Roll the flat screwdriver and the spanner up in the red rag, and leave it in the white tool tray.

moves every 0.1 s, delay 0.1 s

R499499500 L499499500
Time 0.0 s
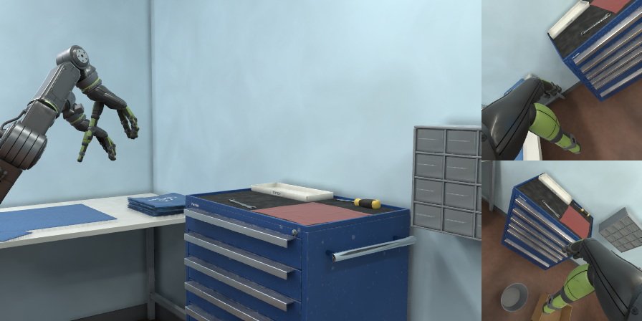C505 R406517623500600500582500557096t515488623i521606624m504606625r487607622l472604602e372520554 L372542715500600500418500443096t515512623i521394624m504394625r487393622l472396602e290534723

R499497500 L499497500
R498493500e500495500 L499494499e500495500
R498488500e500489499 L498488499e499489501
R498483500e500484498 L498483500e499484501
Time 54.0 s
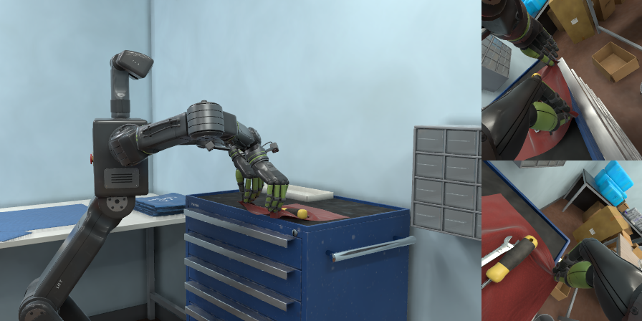C505 R523572650500600500570500428000t514540626i523549625m504551627r487547622l472549610e472508600 L501572685500600501443499582000t516461625i522448626m505452626r487453622l472451609e464527778

R521486512498499502500e512489520 L518485510
R524485514497500502500 L522484512
R526487514495500503500 L525487513
R527492513494499504500 L527493514
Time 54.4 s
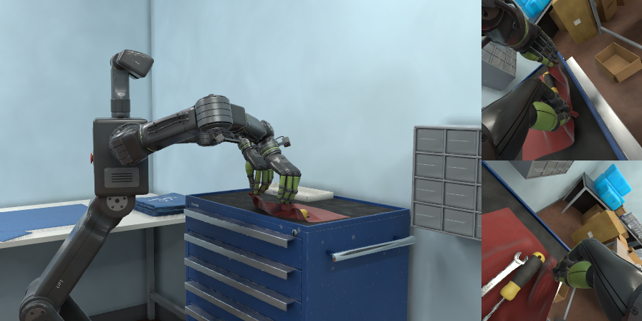C505 R533566655497600496570500429000t514540626i523549625m504551627r487547622l472549610e477503608 L510566690500600500443500582000t516461625i522448626m505452626r487453622l472451609e464525778

R527497513493499504500 L526498514
R526502513492499505500 L524505514500500499500
R522507513492499506500 L521510512
R515509511492499506500 L516514510
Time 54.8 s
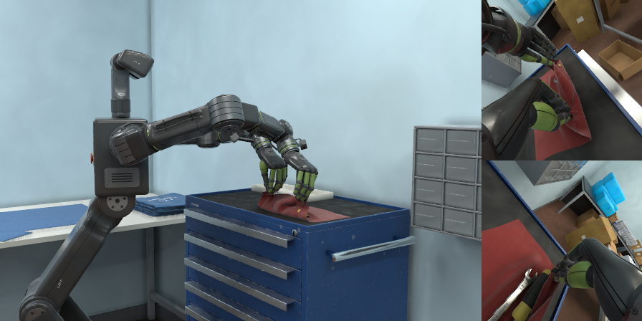C505 R545566660488598485571498430000t514540626i523550625m504551627r487547622l472549610e485503623 L522567695500600500443500582000t516461625i522448626m505452626r487453622l472451609e464527777

R509510507491499505500 L510514507
R504509504492499504500 L504512504
R501507502495499503500 L501508502
R499503501 L499504502
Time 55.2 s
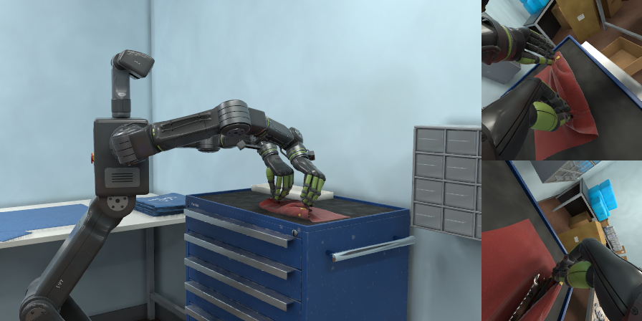C505 R549571663480594474573496431000t514540626i523550625m504551627r487547622l472549610e489506636 L526573698500600500444500583000t516461625i522448626m505452626r487453622l472451609e464531776

R498500501499500500500
hold
hold
R499498500i497489496l500501500 L499498501i498510496m500506497r500499500l500499500
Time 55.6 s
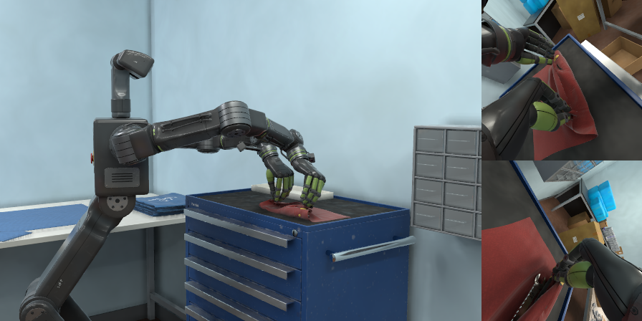C505 R548572663480594472573496432000t514540626i523550625m504551627r487547622l472549610e490507637 L526574698500600500443500582000t516461625i522448626m505452626r487453622l472451609e464532776

Rt502512496i498497498m500500498r500506501l499505500 Lt500491496i499503498m499499498r500493501l498494501
R499497500t501495499i500510501m499511499r499518502l498517501 L498497500t499505499i499491500m499485501r499483502l499485501
R499496501t501485499i500518501m500520501r500518500l499518501 L499496500t499514500i500486500m500482500r500483500l501480500
R501493503t502483499i499519499m500516500l501516499 L501494502t499517501i500483500m501487499e500495499
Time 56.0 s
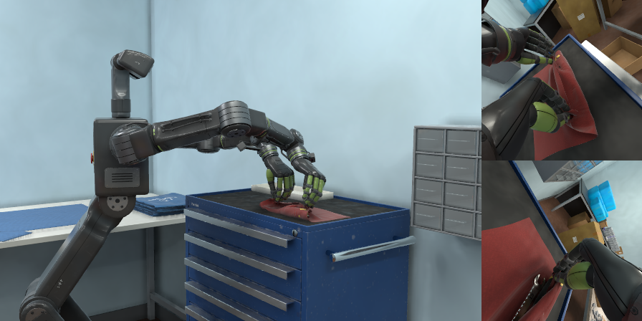C505 R549572663480594472573496432001t514539625i522554626m504557625r487559623l470560610e490507637 L526573698500600500443500582003t515462624i521444626m503443626r487442623l471441610e464532776

R504491505i499512499m500508499r501508499l502506499 L504491505t500511501i500490500m501492499r501492498
R508489505502500499500t500495500l502504499 L509488509t500504500r500495499l500497500
R512489505504500497500t500499500i499500500l501502500 L514488512500499500500m500497500
R515494504508499494500i500499500 L521492515500498500500l500499500
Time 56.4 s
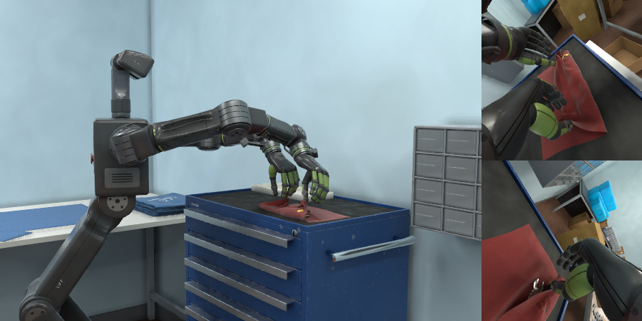C505 R552568664480595475573497431030t515524625i521569625m504569625r488569622l473571609e490506639 L530569700500600500443500582029t515476625i521431626m504432625r487431621l472429609e464529775

R518500503511498492500 L525498518500497500500
R519504501512498491500 L527501520500497500500e504497484
R520506501512499491500 L528502521500497500500e504494479
R519507504511499492500 L526502520500497500500e504496474
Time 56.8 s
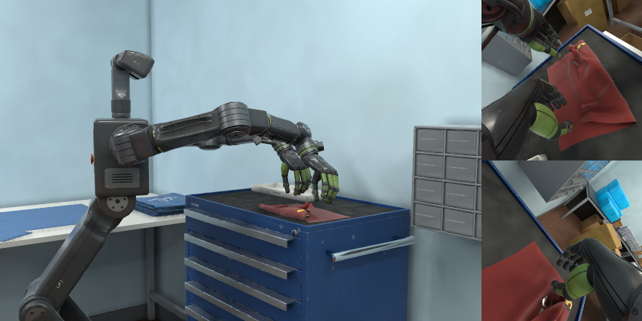C505 R561569666492599490574499433030t515524624i521569625m504569625r488570622l473572609e490508636 L542569708500600500440500580030t515476624i521431626m504431625r487431621l472429609e465528770

R518507506508499494500 L523504518e503499468
R514507508504499496500 L517505514500499499500e502499464
R509504508 L510504509
R503502505 L502502506
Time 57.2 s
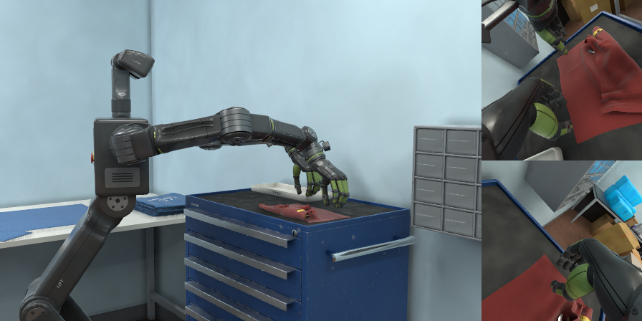C505 R569573669499600500575501433030t515524624i521569625m504569625r488570622l473572609e490511636 L552572714499600499438500579030t515476624i521431626m504431625r487431621l472429609e467527758

R500499502
L496499502
hold
hold
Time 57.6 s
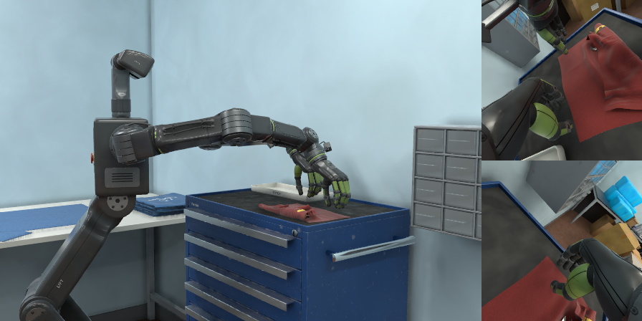C505 R570573669499600500575500433030t515524624i521569625m504569625r488570622l473572609e491512638 L552572715500600500438500578030t515476624i521431626m504431625r487431621l472429609e467526755

hold
hold
R498498500
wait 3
R500500503500501500500 L494502502t500504500i500496500m500496500r500496500l500496500
R504506508500502499500 L487510503500502500500
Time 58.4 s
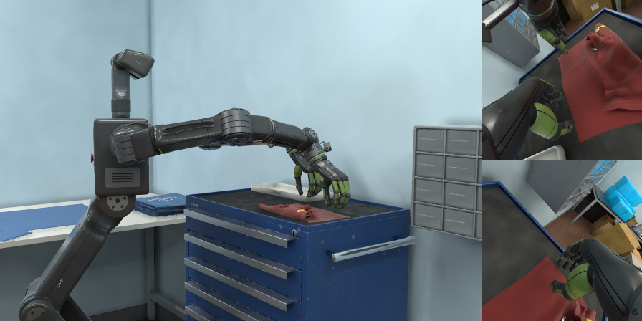C505 R570573669499600500575500433030t515524624i521569625m504569625r488570622l473572609e491512637 L552572715500600500438500578030t515476624i521431626m504431625r487431621l472429609e467526754

R506511511500503499500 L483516505500504500500
R505512509 L486516505
R502509505500501500500 L491511502500501500500
R499505501 L495506500
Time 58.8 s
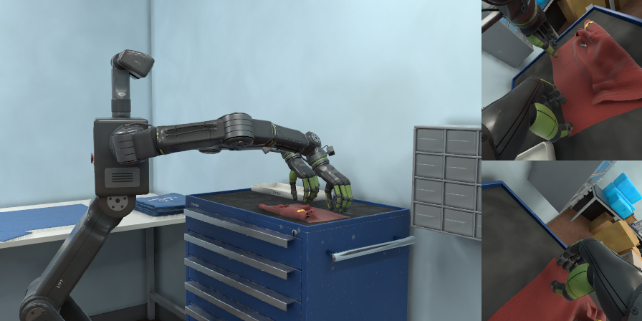C505 R572578673500600500572500431030t515524624i521569625m504569625r488570622l473572609e492516643 L548578717500600500441500581037t515479624i521427626m504427625r487427621l472425609e466532766

R498503499 L497503499
R498503500 L498503500
R498503501 L498502501
R498502501 L497503502
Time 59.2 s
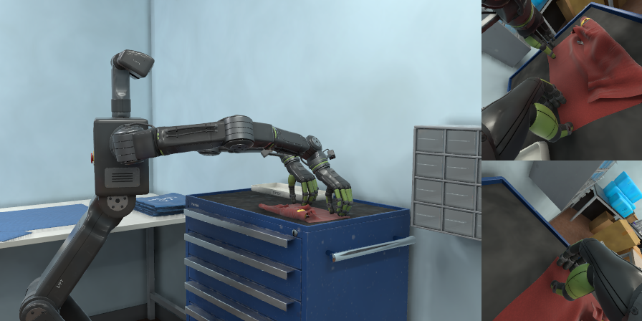C505 R573580673500600500572500431030t515524624i521569625m504569625r488570622l473572609e493517644 L547580716500600500441500581037t515479624i521427626m504427625r487427621l472425609e466533767

R499502501 Li500499500
L498503501
hold
Rt500501500i500501500
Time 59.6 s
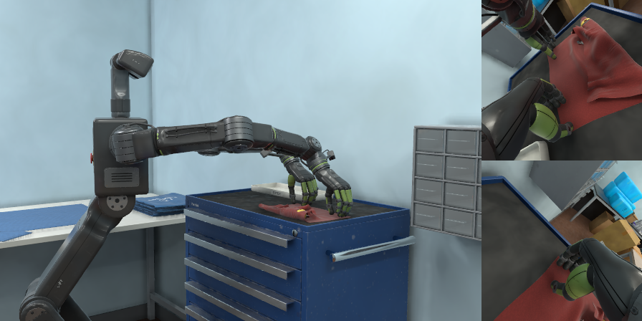C505 R573581673500600500572500431029t515524624i521568625m504569625r488570622l473572609e493518645 L547580716501600500441501581038t515480624i521427626m504427625r487427621l472425609e466533767

hold
R498502501t500505500i500496500m500496500r500494500l500495500 Lt500494500i500505500m500505500r500505500l500505500
R497501502 L499502500
R496501502t501505500i500495500m500495500r500494500l500495500 L500502498i500506500m500505500r500505500l500505500
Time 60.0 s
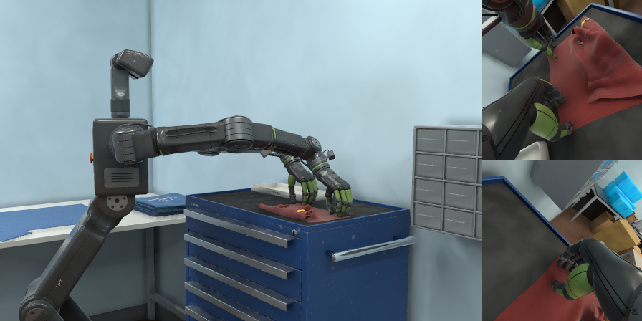C505 R572581673500600500572500431026t514526625i521567625m504567625r488567622l473569609e493518645 L547580716500600499441501581033t515477624i521429626m504430625r487430621l472427609e466533767

R496501502t501505500i500495500m500495500r500494499l500495500 L500502498t500495500i500506500m500505500r500505500l500505500
R496501502t501505500i500495500m500495500r500494500l500494500 L499501498i500505500m500505500l500505500
R496501502t500505500i500495500m500495500r500494500l500494500 L499501498t500495500i500505500m500505500r500505500l500505500
R496501502t500505500i500495500m500495500r500495500l500494500 L499501498t500495500i500506500m500505500r500505500l500505500
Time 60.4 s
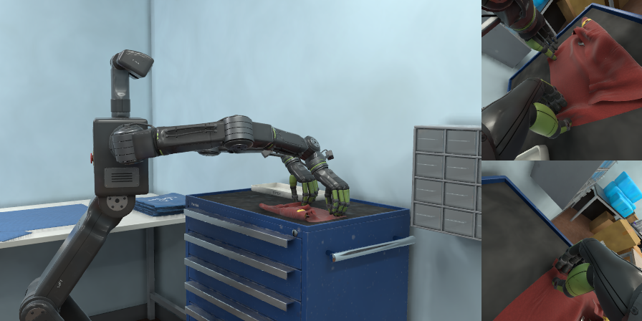C505 R571580674500600500572500431015t515531625i521561625m504561625r488559622l472562609e493517644 L548580715500600500441500581021t515471625i521435626m504436625r487435621l472434609e466533764

R496501503t500505500i500495500m500495500r500494500l500494500 L499501498t500495500i500505500m500505500r500505500l500505500
R496501503t500506500i500495500m500495500r500494500l500494500 L499501498t500495500i500506500m500505500r500505500l501505500
R495501503t500506500i500495500m500495500r500494500l500494500 L499501498t500495500i500506500m500505500r500505500l501505500
Rt501506500i500495500m500495500r500494499l500494500 L499501498t500495500i500506500m500505500r500505500l500505500
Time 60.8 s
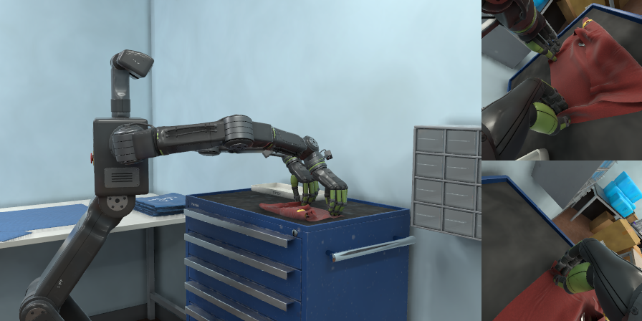C505 R570580675500600500572500431002t514537625i521555626m504555625r488552622l472554610e493517644 L549580714500600500441500581008t515465625i521442626m504442625r487442621l472440609e466533762

R497501501t500506500i500495499m500495500 L499501498t500495500i500506500m500505500r500505500l500505500
Rt500507500i500494499m500495500r500498500 L499501499t500495500i501506500m500505500r500505500l500505500
Rt500505498i499496499m500498499 Lt500495500i501506499m500505500r500505500l500505500
R498501501t501512495i499492497m501497498 Lt500493500i500506499m500505500r500505500l500505500
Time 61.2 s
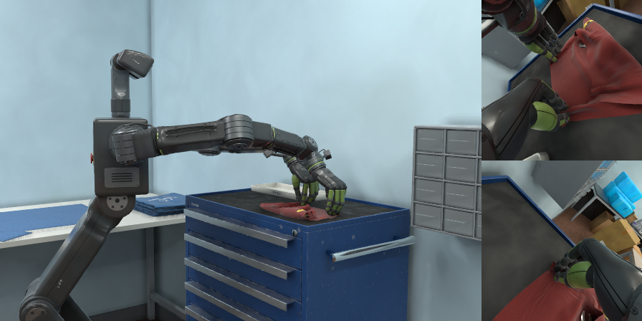C505 R570580675500600500572500431000t515540626i522553626m504551626r488547622l472549610e493517644 L549580712500600500441500581000t515461625i521448626m504449626r487448622l472447609e466532759

R498501501500500500500t502520493i498487495m501493497 Lt500494499i499504499m500501500r500504500
R498501500t502522493i499486495 Lt501489496i499508497m500503498
Rt502522493 Lt502481493i499512495m500506497
L498501501t502478492i498514495m500507497
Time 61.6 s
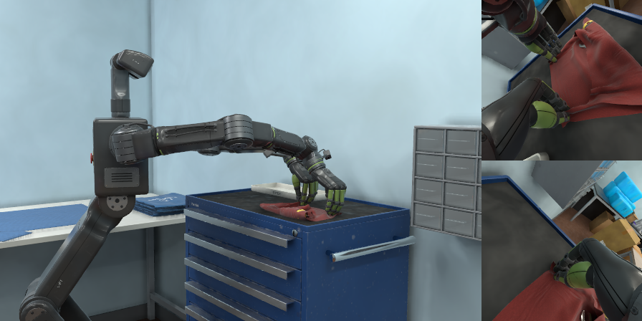C505 R570580675500600500572500431000t515541626i523552626m504550626r488547622l472549610e493517644 L549580712500600500441500581000t514461626i522449626m504450626r487453622l472451609e466532759

hold
R498497500t502522492i496488495m501492497 L497497500
R497492499 L496492500
R493485497 L493485498
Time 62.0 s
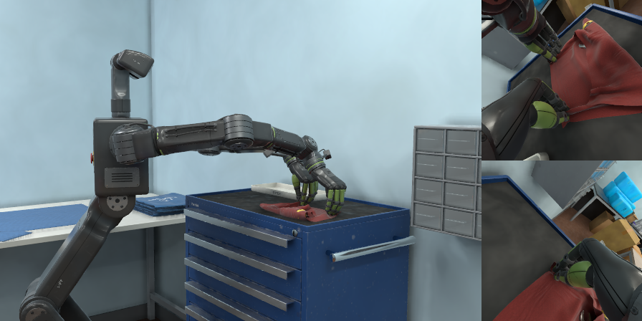C505 R570580675500600500572500431000t514542626i522551626m504550627r488547622l472549610e492516644 L549580712500600500441500581000t514460626i520449626m503451626r487453622l472451609e466532759

R488480495 L488480495
R486481494 L485480494e499488515
R487484494 L486484494e499488511
R491490496 L491491497
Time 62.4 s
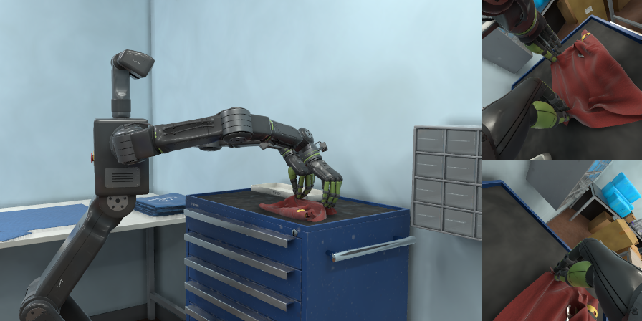C505 R566573673501600500572500431000t514542626i521551626m504550627r488547622l472549610e491511638 L545573710500600500441500581000t514460626i520449626m503451626r487453622l472451609e466529765

hold
hold
hold
hold
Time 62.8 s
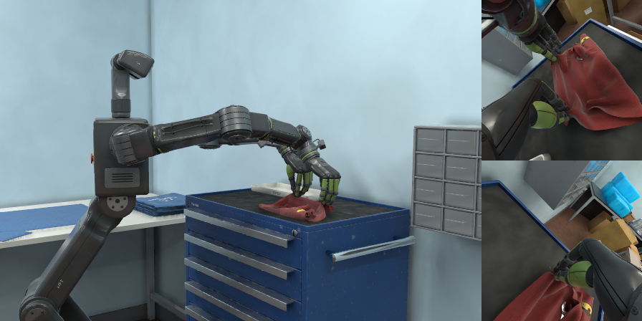C505 R565571672500600500572500431000t514542626i521551626m504550627r488547622l472549610e490510636 L544572709500600500441500581000t514460626i520449626m503451626r487453622l472451609e466527767

hold
R495496498500498500500 L494495498502500497500
R491494496500496500500 L489492495504499493500
R488491493500494500500 L484489491505499489500
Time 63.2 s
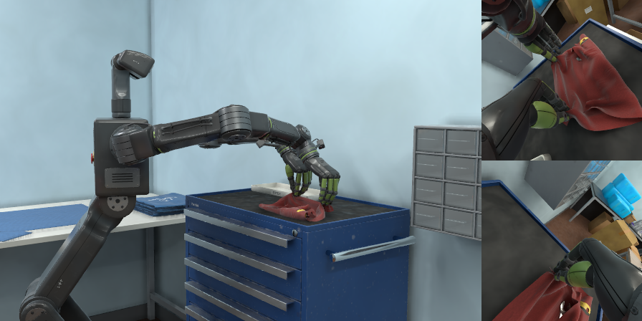C505 R564571671500600500574500432000t514542626i521551626m504550627r488547622l472549610e490510635 L543570708503600502441500581000t514460626i520449626m503451626r487453622l472451609e466526768

R485490491500492501500 L480487488507499487500
R482489490500492501500 L477486487507499487500
R480489488500491500500 L475486485506500488500
R477489486500491500500 L473488483506500490500e497479501
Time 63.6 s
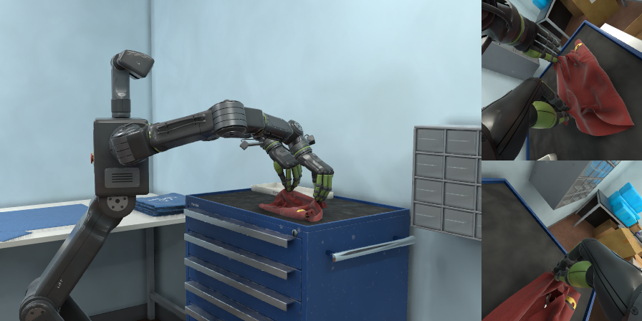C505 R557566667500600500581500441000t514542626i521551626m504550627r488547622l472549610e487507625 L535565703522597512440503580000t514460626i520448626m503451626r487453622l472451609e464519776

R474490483500492501500 L471490481505499492500e498480496
R472494482500492501500 L470494480504499493500e499485493
R471498481500492500500 L469498479504500494500
R472503482500491500500 L470504480504500495500
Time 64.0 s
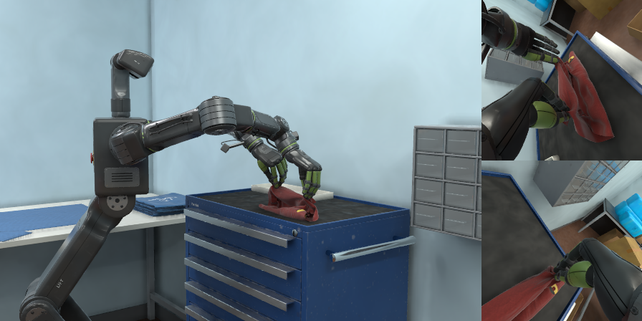C505 R546563659500600500588500452000t514542626i521551626m504550627r488547622l472549610e479504611 L523562695534592519440505580000t514460626i520448626m503451626r487453622l472451609e463511776

R473508484500491501500 L472510482503500494500
R477512488500491501500 L475515485503500494500
R481513490500491500500 L479518488504499494500e505513486
R485515493500492500500 L483519491504499494500e506522486
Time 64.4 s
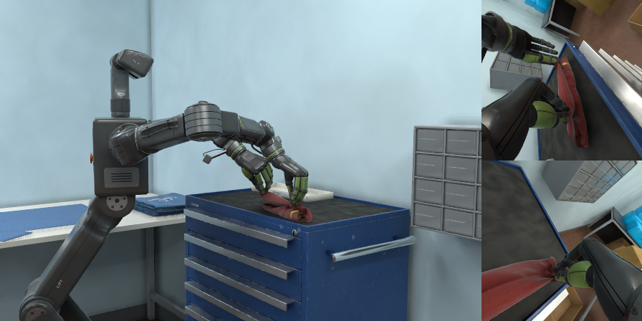C505 R536568652500600500594500465000t513542626i521551626m504550627r488547622l472549610e471508598 L512567687542588524441506580000t514460626i520448626m503451626r487453622l472451609e464510770

R489515495500492501500 L487518493503500494500e505524489
R492512497500492501500 L491515496503500495500e504522490
R494509498500494500500 L493511498503500497500e502516493
Re497502497 L496504499501500498500
